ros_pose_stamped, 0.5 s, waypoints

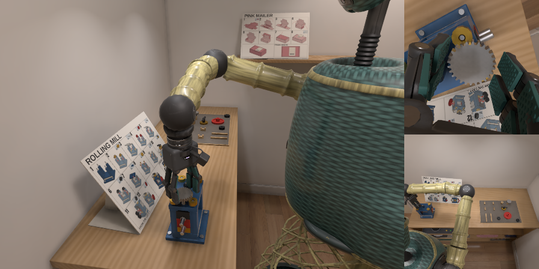R 386 370 197, 0 0 -100, 28 96 0, 58. Base. Camera 43 771 624, 51 -74 -44, -83 -56 -1
pose: {position: {x: 0.3862, y: 0.3701, z: 0.1969}, orientation: {x: -0.142, y: -0.990, z: 0.001, w: 0.002}}
gripper: {position: 0.0580}
base: {forward: 0.0000, left: 0.0000, turn_left: 0.000}

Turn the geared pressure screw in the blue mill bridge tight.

pose: {position: {x: 0.3867, y: 0.3705, z: 0.1914}, orientation: {x: 0.004, y: -1.000, z: 0.001, w: 0.002}}
gripper: {position: 0.0379}
base: {forward: 0.0000, left: 0.0000, turn_left: 0.001}
